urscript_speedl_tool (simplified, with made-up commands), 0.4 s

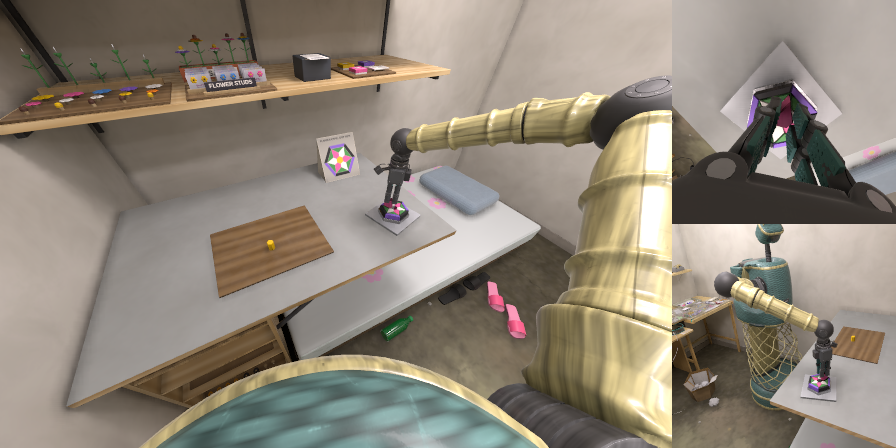R 225 555 726, 0 100 1, 30 -1 95, 18. Base. Head -10 44. Camera 654, 0 70 72, 100 0 0

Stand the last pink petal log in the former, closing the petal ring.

speedl(in_tool([0.003, 0.001, 0.004, 0.00, 0.00, 0.00]), a=5)
rq_move(226)
set_base([0.000, 0.000, 0.000])
set_head([0.00, 0.00])
